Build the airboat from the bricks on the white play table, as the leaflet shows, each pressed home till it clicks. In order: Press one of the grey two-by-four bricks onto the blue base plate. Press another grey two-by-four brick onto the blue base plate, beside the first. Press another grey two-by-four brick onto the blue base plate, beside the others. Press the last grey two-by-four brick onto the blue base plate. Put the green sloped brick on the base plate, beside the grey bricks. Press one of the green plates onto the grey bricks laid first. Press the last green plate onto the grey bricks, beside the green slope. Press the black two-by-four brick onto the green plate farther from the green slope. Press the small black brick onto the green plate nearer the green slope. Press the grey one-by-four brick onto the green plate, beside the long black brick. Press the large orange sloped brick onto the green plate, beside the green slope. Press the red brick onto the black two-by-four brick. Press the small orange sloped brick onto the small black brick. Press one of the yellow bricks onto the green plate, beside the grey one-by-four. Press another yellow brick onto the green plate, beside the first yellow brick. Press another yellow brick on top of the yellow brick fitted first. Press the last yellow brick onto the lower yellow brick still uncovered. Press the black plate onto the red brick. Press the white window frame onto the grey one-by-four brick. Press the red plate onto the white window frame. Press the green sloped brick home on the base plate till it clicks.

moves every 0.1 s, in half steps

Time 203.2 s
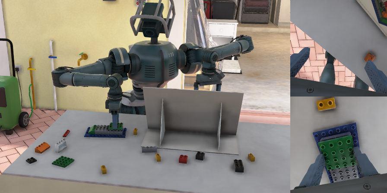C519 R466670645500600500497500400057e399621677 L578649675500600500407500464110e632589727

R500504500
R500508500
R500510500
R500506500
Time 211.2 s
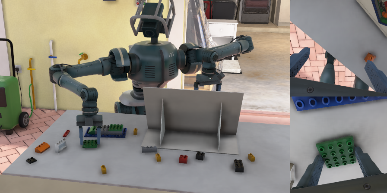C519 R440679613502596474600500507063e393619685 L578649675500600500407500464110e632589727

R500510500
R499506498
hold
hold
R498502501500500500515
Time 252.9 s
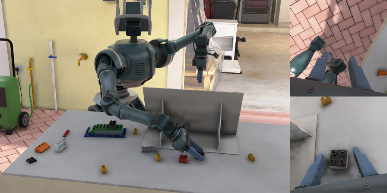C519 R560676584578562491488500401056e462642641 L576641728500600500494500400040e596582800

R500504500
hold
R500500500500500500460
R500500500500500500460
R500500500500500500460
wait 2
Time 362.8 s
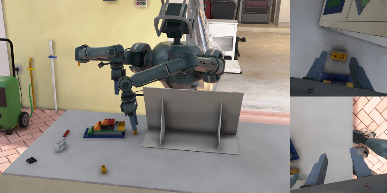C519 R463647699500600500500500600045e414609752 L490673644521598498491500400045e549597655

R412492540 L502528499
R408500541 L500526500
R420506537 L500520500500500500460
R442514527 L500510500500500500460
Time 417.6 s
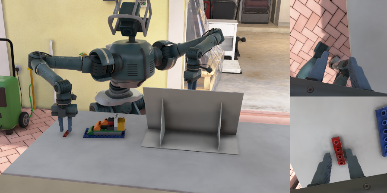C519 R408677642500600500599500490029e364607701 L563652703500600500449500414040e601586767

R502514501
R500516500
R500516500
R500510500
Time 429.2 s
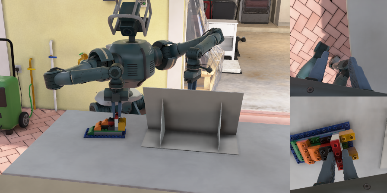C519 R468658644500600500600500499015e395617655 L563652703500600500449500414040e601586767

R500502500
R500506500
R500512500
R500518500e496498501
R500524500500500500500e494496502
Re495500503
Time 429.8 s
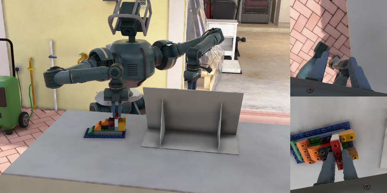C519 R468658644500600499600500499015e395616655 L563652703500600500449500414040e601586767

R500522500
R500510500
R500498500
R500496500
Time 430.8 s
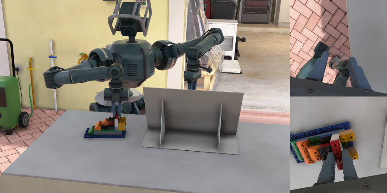C519 R468658643500600499600500499015e395616655 L563652703500600500449500414040e601586767

R500504500
R500502500500500500510
R500500500500500500509
hold
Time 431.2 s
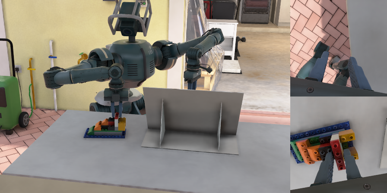C519 R468658644500600499600500499024e395616655 L563652703500600500449500414040e601586767

hold
hold
hold
R498484501500506500500
R496468499500516500500
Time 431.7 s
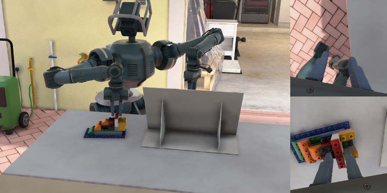C519 R468657644500600499600500497024e395616655 L563652703500600500449500414040e601586767

R487466499499526498500
R479476499501534498517
R471486501501538498500
R469492500500538500500
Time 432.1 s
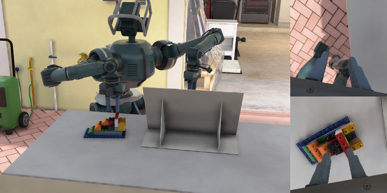C519 R463651644501600499596498471037e392615658 L563652703500600500449500414040e601586767

R467494500500536500500
R467496500501536498500
R467496500501538498500
R469498500501538498500
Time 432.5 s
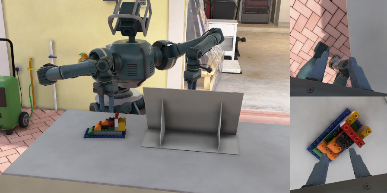C519 R456650644503600500584498446041e386615663 L563652703500600500449500414040e601586767

R469500500502538499500
R467502500502538499500
R467502500500538500500
R467504500499538498500
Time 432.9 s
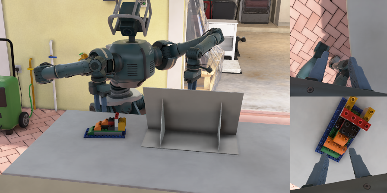C519 R449650644503600499565497424041e380615669 L563652703500600500449500414040e601586767

R469508500501536498500
R469510500502538499500
R471514499502538499500
R473518501501538498500
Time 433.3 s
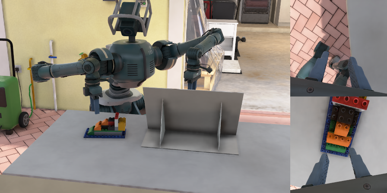C519 R442653644505600500541498409041e375615675 L563652703500600500449500414040e601586767

R477524500501536498500
R482526501502538499500
R488528501504538499500
R492532500503536497500
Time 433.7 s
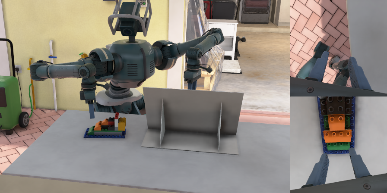C519 R439659644506600500514499401041e372614680 L563652703500600500449500414040e601586767

R494540500501532498500
R498544501500524500500
R498544501500514500500e498506501
R500536500500504500500
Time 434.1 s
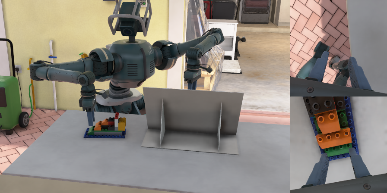C519 R438668644507600500499500400041e371615682 L563652703500600500449500414040e601586767

R500522500
hold
hold
hold
R500510500
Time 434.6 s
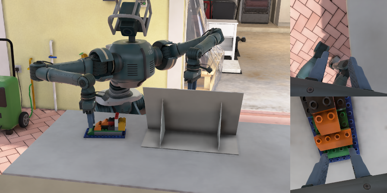C519 R438670644507600500499500400041e371615682 L563652703500600500449500414040e601586767

R502522501
R501528502
R499526502
R498528501
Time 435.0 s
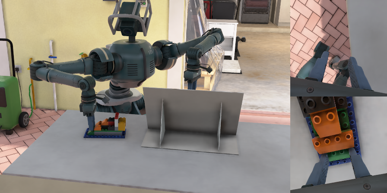C519 R439673644507600499499499400041e371615682 L563652703500600500449500414040e601586767

R496538501
hold
hold
R499528502
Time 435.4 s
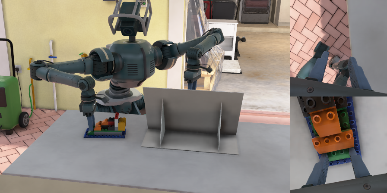C519 R439673644508600499499500400041e370614682 L563652704500600500449500414040e601586767

R499514502501500502500
R501498502
R501484502
R500480500
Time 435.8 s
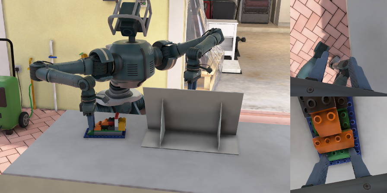C519 R439673644507600500499500400041e371615682 L563652703500600500449500414040e601586767

R500488500
hold
hold
hold
R500496500
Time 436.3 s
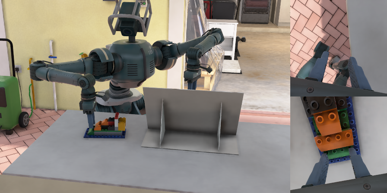C519 R439670644507600500499500400041e370615682 L563652703500600500449500414040e601586767

R500476500
R502452499
R514430507
R531420517
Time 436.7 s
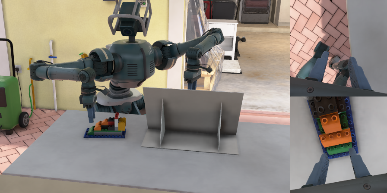C519 R440661645507600499499499400041e371615681 L563652703500600500449500414040e601586767

R555436529501500502500
R579458539501500504500
R591478546
R594490550501500504500
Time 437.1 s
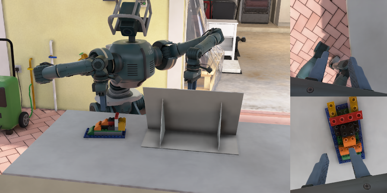C519 R455651652505600499499499400041e381615667 L563652703500600500449500414040e601586767

R592498550e585492422 Le501500502
R594500550501500502500
R591500548501500502500
R594504550
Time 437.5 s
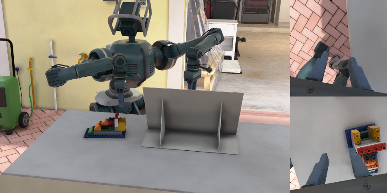C519 R472650662503600499499499400041e402613651 L563652703500600500449500414040e601586767

R594510550501500502500
R587518547501500502500
R575530540501500502500e593502476
R555540529
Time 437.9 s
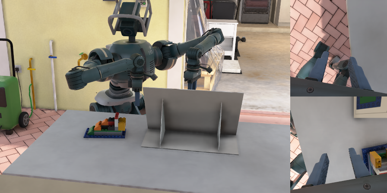C519 R493654673500600500499500400041e425613643 L563652703500600500449500414040e601586767

R533542516500500500500
R515536509
R505520503
hold
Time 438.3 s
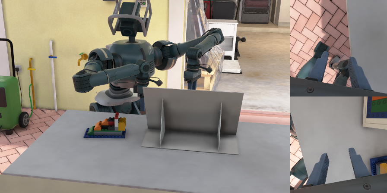C519 R497661675500600500499500400041e431616642 L563652703500600500449500414040e601586767

hold
hold
hold
hold
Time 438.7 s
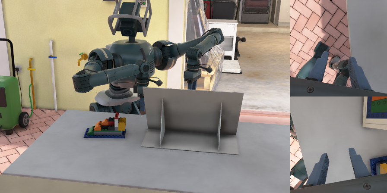C519 R497661675500600500499500400041e431616642 L563652703500600500449500414040e601586767

hold
hold
hold
hold
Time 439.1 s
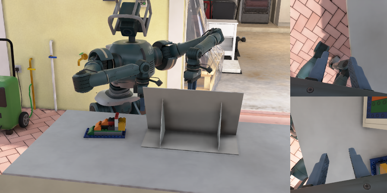C519 R497661675500600500499500400041e431616642 L563652703500600500449500414040e601586767

done
